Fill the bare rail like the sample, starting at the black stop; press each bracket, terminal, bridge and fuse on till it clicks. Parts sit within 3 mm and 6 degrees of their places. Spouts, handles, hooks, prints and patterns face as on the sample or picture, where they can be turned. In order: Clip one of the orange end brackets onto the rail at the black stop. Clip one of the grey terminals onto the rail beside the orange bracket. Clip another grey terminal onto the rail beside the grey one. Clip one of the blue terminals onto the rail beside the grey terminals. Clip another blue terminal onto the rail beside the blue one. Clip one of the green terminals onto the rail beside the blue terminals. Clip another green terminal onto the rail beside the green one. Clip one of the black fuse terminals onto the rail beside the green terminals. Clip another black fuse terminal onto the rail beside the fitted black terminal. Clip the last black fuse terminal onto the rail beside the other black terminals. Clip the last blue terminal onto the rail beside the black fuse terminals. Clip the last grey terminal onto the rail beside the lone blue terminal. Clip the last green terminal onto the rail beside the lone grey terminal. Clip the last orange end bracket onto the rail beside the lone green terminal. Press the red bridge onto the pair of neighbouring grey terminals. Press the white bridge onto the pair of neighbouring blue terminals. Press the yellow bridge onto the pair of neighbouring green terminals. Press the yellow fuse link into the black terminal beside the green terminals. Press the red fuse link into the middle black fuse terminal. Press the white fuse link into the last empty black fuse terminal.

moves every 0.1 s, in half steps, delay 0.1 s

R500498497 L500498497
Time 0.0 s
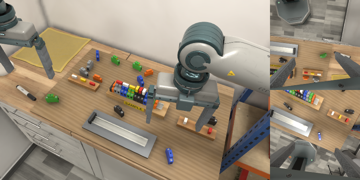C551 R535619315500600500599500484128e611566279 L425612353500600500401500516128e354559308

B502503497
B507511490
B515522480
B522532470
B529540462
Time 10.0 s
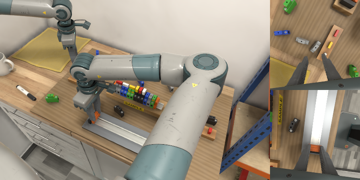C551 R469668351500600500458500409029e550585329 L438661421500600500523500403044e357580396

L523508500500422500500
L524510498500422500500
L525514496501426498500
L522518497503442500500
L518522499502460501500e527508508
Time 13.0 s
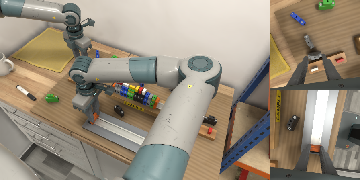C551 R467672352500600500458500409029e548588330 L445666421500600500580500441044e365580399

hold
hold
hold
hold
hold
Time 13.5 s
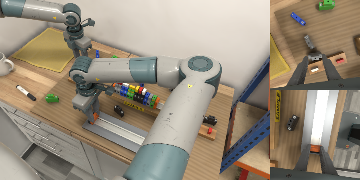C551 R467672352500600500458500409029e548588330 L445667421500600500580500441044e365580399

hold
R501496498
hold
R501494498
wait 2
R501496498500500500513 L501512496500502500500
R501498498 L501528496500504500500
L499538494
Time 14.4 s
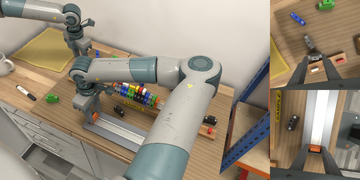C551 R468672352500600500458500409042e548588330 L445668421500600500580500440044e365581399

R500498497 L500536497
R500484497 L500524497
R501466496 L500512497500500500460
R507438500500498500503 L500504497500500500460
R520418507500494500500 L501500496500500500467
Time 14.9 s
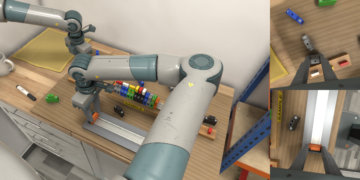C551 R468669352500600500458500409042e548587330 L444674421500600499579500439025e365584399

R551410526500488500500
R582414544500482500500 L501498496
R608432559500476500500 L501486496
R624452568500472500500 L503468492500504500500
R629472572500470500500 L510438480500512500500
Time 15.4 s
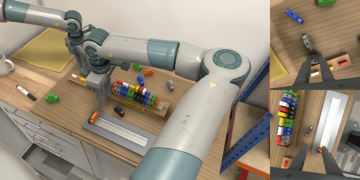C551 R482652360500600500469500405045e557577323 L445673421500600499579500439025e365584399

R631484571500468500500e546506462 L517416460500524500500
R633494573501468498500e540510467 L530412427500544500500e517452498
R635498574501468498500e533514472 L541422398500562500500
R635504574501468498500e526520479 L550442377500572500500
R635506574501468498500e514518488 L554460368500574500500
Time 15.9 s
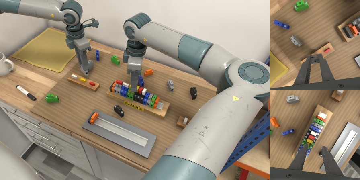C551 R511649377499600499493499400045e568578314 L450657408500600500558500419025e366576398

R635512574501468498500 L555474364499576502500
R632516574501468498500 L556484362497576500500
R629526575504470498500 L556490362497576500500
R624538571504472498500 L557494361498576499500e599488505
R605554559502478497500 L556498359498576499500
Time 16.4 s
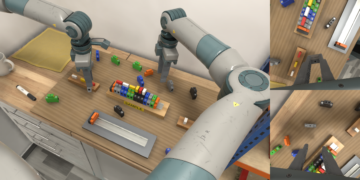C551 R540653394499600499516499401045e569583313 L462652379500600500504501400025e380571400

R584568545502484497500 L556500359498572499500
R551564529 L553512367497558500500
R525552516 L545524384497540500500
R508530506 L526544422498522499500
L506560462e537540500
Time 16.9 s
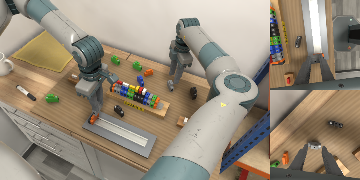C551 R555665402500600500525500403045e566591318 L474655351499600500460500408025e405570399

L490560490
L487548500500500500500
L492528501
L497512500
hold
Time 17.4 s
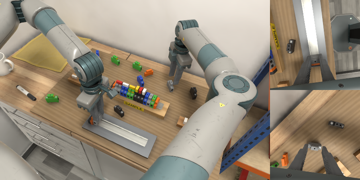C551 R555666403500600500525500403045e566592318 L473666348500600500458500409025e410577399

hold
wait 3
R497498498 L498498499
L496498499
hold
hold
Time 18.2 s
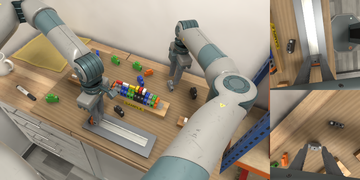C551 R555666403500600500525500403045e566592318 L473666349500600500458500409025e410578399

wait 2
L498500499
L496504502
L492506504
L492510504
L494510501
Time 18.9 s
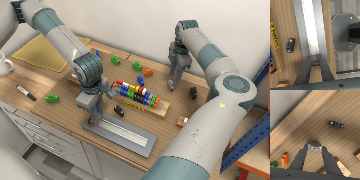C551 R555666403500600500525500403045e566592318 L472667349500600500458500409025e409578400

L497512500
L498512499
L498512499
L500512497
L500512497
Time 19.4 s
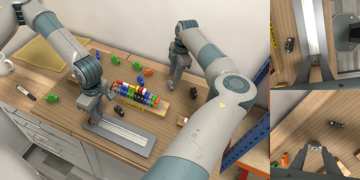C551 R555666403500600500525500403045e566592318 L472670350500600500458500409025e408580400

R498498499 L500516497
L498522499
L498526499
L498530499
L500500500500500500500
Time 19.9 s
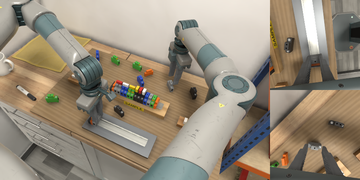C551 R554666403500600500525500403045e565592318 L472670350499600501458500409025e408581400

hold
hold
hold
hold
hold
